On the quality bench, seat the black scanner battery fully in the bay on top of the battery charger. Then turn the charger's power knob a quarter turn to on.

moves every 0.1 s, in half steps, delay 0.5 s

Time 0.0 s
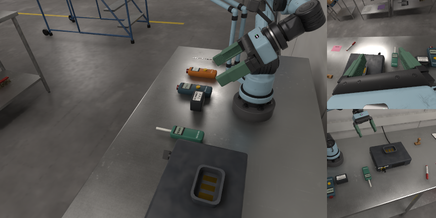C540 R524578380418557506510504599094

hold
R497502503496502498500
R495506507492504497500
R488514516479510492500
R482522527467516487500
R474530537453522481500
R470536544445528475500
R465540548440534470500
R465542551442536469500
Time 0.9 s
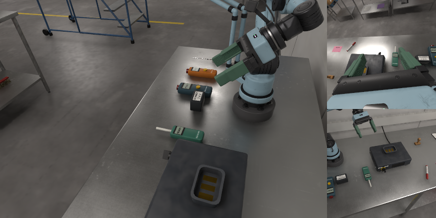C540 R523578380419559505512508599094

R467540549445538469500
R468538548448538467500
R468536548451540467500
R474540551453542464500
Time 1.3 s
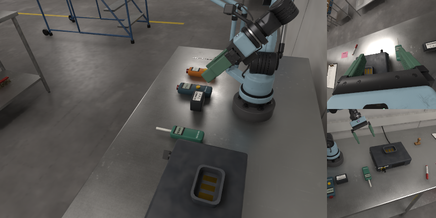C540 R518585387428570497530535589094

R482546557456542464500
R494554565461540463500
R508560571465538464500
R521566576469538466500
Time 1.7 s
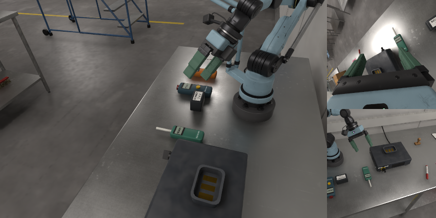C540 R512592397442580485558553561094

R529570579473536465500
R533572584476536465500
R534572585478536464500
R534574585479536462500
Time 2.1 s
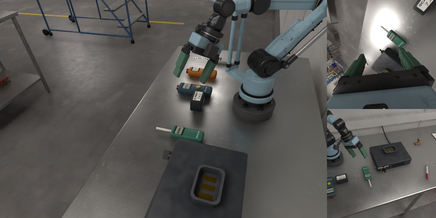C540 R509601408457587475583549527094

R532570579482534462500
R529562571487530465500
R523548558491524473500
R515532540495516480500
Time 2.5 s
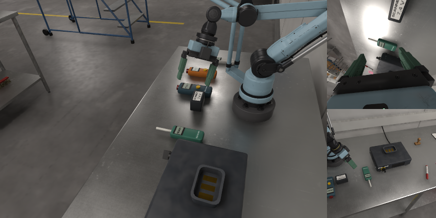C540 R514615423470590467595531498094

R509518524498510489500
R505510512499504493500
R501504504500502497500
hold
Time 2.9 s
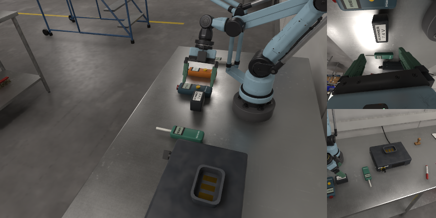C540 R520627438483590461597508475094

R500500500
hold
hold
R497512497500500500482
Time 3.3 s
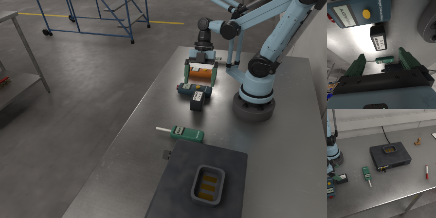C540 R521631442487590460595500469094

R496526493
R494546487
R492560483
R492562483
R494554484
R496538490
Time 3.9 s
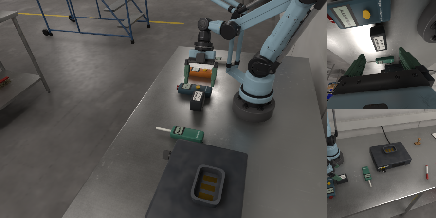C540 R521631442487591460595500469094

R497526494
hold
hold
hold
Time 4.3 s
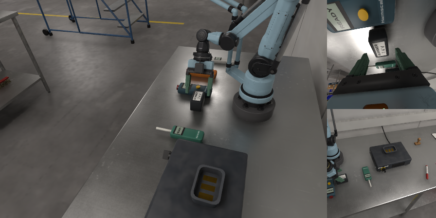C540 R520642439487591460595500469076

R500500500500500500460
R500500500500500500460
R500500500500500500460
hold
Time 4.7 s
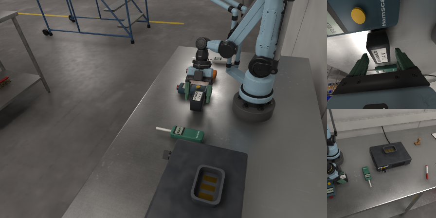C540 R519647437487591460595500469076

hold
R500500500500500500460
R500500500500500500460
R500500500500500500490
R500498500500500500490
R500490500500500500490
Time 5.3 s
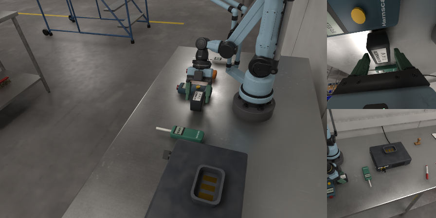C540 R519647437487591460595500469062

R500478497
R500460492
R499446482
R496438460
R496438436
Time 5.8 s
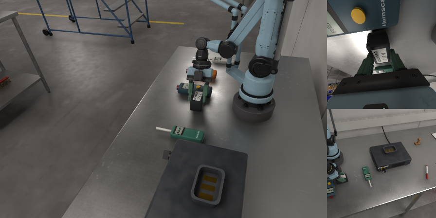C540 R519647437487591460595500469048

R495444412500502500500
R496452395
R494456386
R494458386
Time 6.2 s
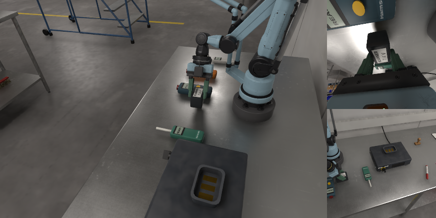C540 R519641436487591460595500469048

R492458388
R492460388
R492458388499502501500
R492460388
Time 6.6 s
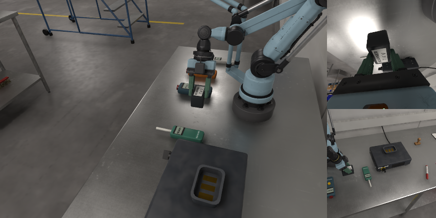C540 R518630421487591461595500468048

R492466388
R492474385
R491484384497502500500
R491492381
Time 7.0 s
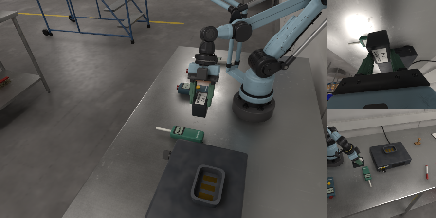C540 R517622400487591461595500468048

R491500378
R490504376
R490506376
R490506379500502500500
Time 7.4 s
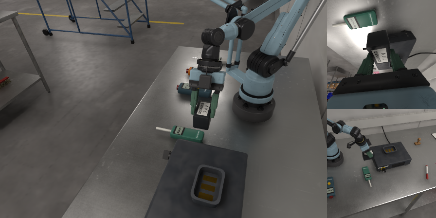C540 R516616378486591461594501467048

R492506391
R493506406
R494504435
R496502457
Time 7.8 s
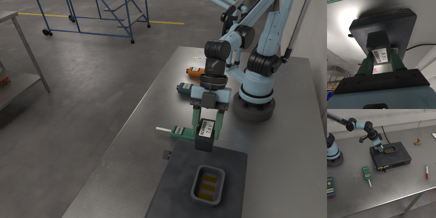C540 R515615356486591461594500466048

R497502479
hold
hold
hold
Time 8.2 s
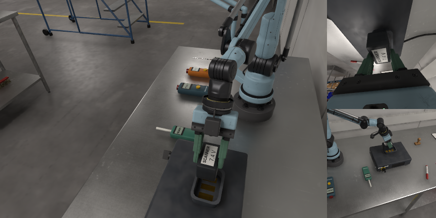C540 R514616335485591461594500466048

R499506499
R499514499499502499500
R497528500
R499538501
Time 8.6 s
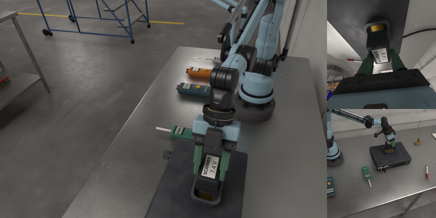C540 R513616329485591461594500466048

R499542501
R500536500
R500526500
R500516500
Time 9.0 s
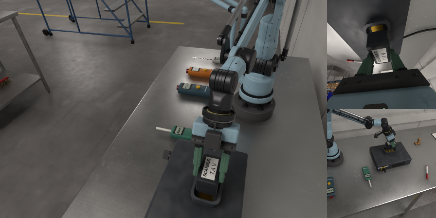C540 R513618329486591461594500465048

R500508500
hold
hold
R500502500
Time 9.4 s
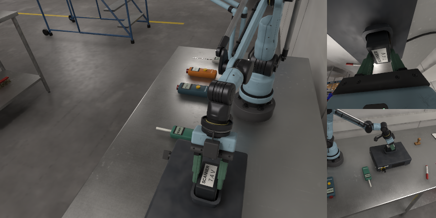C540 R513625329486591460594500465048

R500500500500500500523
hold
hold
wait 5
R500498500
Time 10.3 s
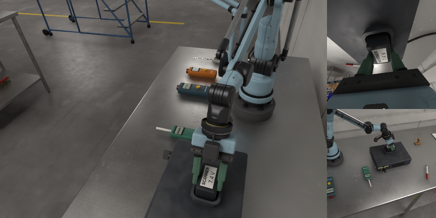C540 R513626329485591460594500465048

R501488501
R503474506
R501454513499504499500
R496440522497510497500
R485444543492524491500
R475458561484536485463
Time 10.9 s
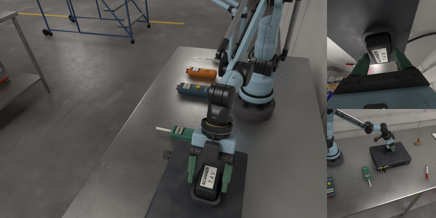C540 R513626329485591460594500465071

R465480575478550479500
R463498578476556476500
R463516575476558473500
R464526573476556473500
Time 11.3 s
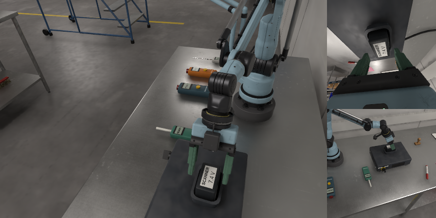C540 R513619331485590460593499462071

R466532572474556472500
R466534572474556472500
R466534569474554469500
R466534569473552468500
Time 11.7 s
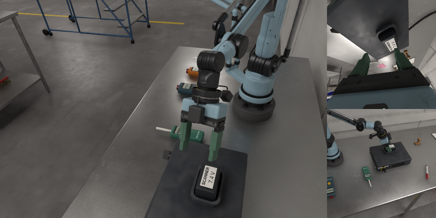C540 R507613344483587453577482439071

R465538565473550468500
R465544562475550466500
R465556548475546466500
R467568533477542469500
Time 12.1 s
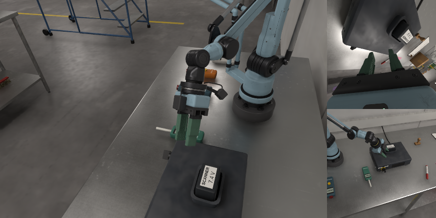C540 R500619358480581445544458421034

R470574509481532477500
R475572490487522482500
R478560476493512490500
R484544474
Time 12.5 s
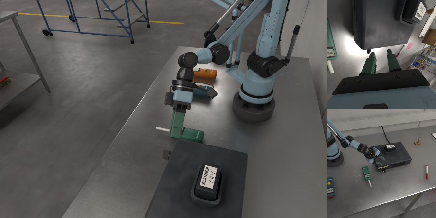C540 R494626371477575438505438422034

R490526477
R495516486501500501466
hold
R500502497
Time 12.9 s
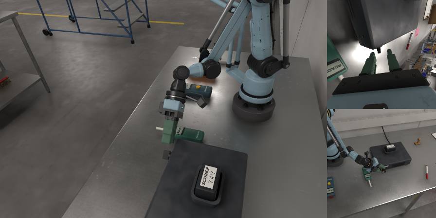C540 R488639374475571434478429433034

hold
hold
hold
hold
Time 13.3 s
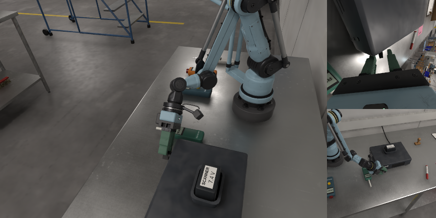C540 R485646369475570434475429434034

hold
hold
hold
R499498499504500496500
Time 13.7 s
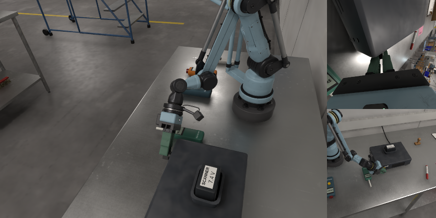C540 R486646369475571434475429434010

R499498499512500495500
R499500499522500491500
R499500499527500488500
R499500499533500486500
R499500499533500486500
R499500499535500485500
R499500499536500486500
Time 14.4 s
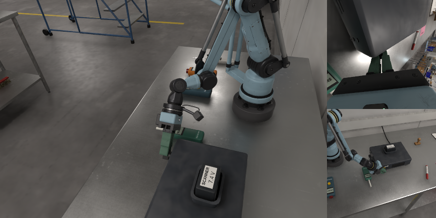C540 R486646369476574437474432431010

R499500499536500486500
R499500499533500486500
R499500499535500487500
R499498499536500486500
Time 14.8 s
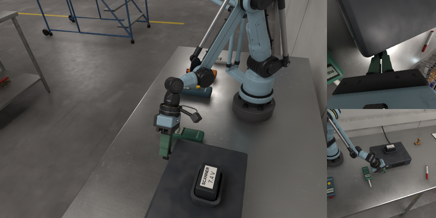C540 R486646369482587454470450419010

R499498499536500486500
R499498499535500487500
R499498499535500487500
R499498499536502486500
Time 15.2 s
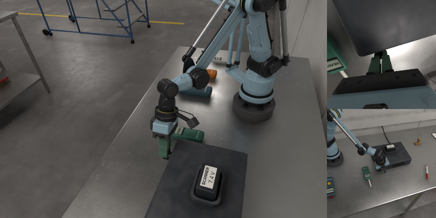C540 R486646369491597476466474410010

R499498499536502486500
R499498499535502487500
R497498497535500487500
R497498497535500487500
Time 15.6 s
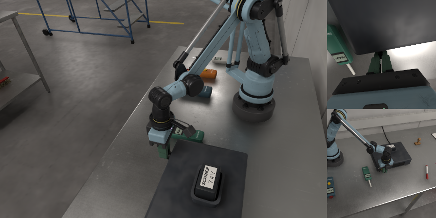C540 R486646369499600500465499406010

R497498497527500488500
R497498497517502492514
R497498497509502498511
hold
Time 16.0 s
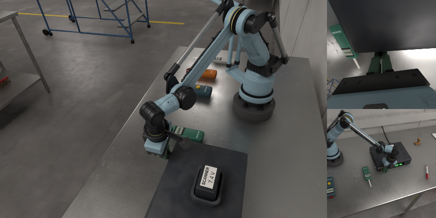C540 R486646369508597524466525409010

hold
R497498497499500501500
R500500500
R500500500
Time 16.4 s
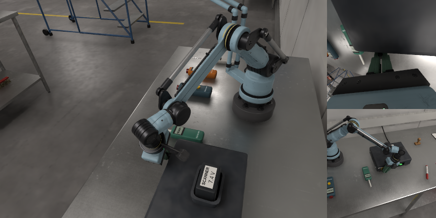C540 R486646369515590542469544416010

R499496496
R496492493
R496492490
R496498490
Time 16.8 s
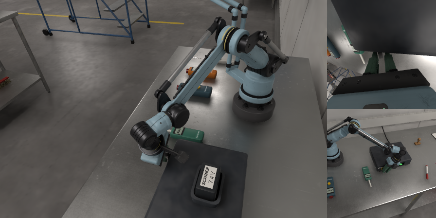C540 R485646369516589543468546417021

R496502490
R498504491
hold
hold
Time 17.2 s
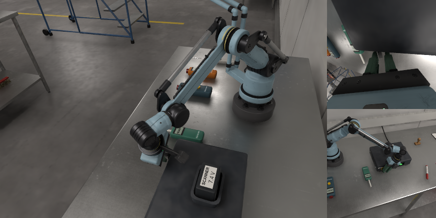C540 R485645368515589543469545417021

hold
R497494494
R496480490496500501540
R494458487491500502540
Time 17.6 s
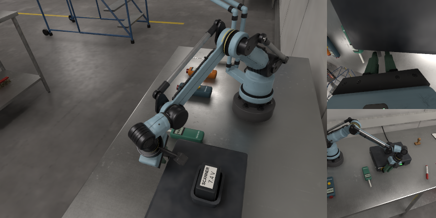C540 R484645367516589543469546417022

R491442490484500506540
R488432492474500510540
R488430492467500511540
R486430494464500514540
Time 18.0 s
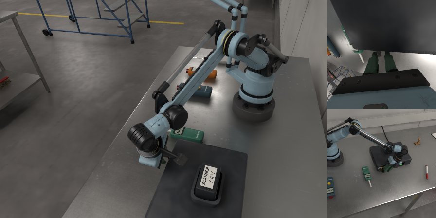C540 R484644366516589543469546417022

R487432495464500514533
R489446497471502510500
R494464497480500508500
R496482498490500504500
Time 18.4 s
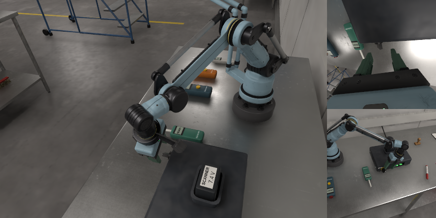C540 R482633364511594532467534412059

hold
hold
hold
hold
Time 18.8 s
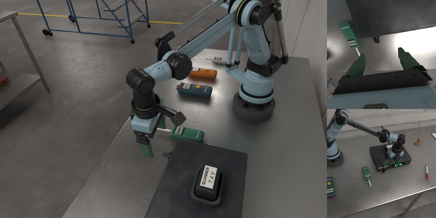C540 R480622363504599511465512407094

hold
hold
hold
hold
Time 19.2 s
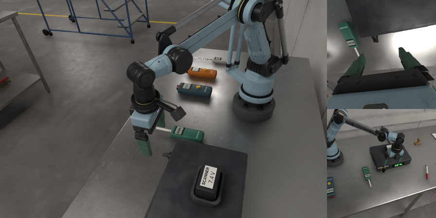C540 R480620363503600508465509407094

hold
hold
hold
hold
hold
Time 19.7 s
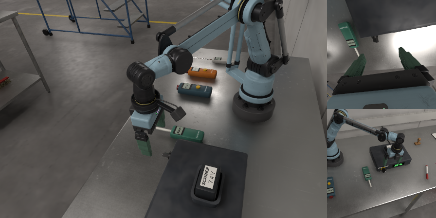C540 R480620363503600508465509407094

hold
hold
hold
hold
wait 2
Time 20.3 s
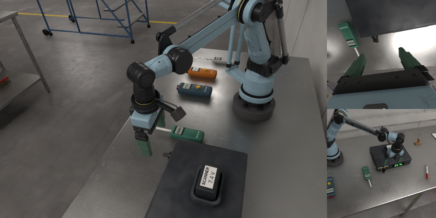C540 R480620363503600508465509407094

done
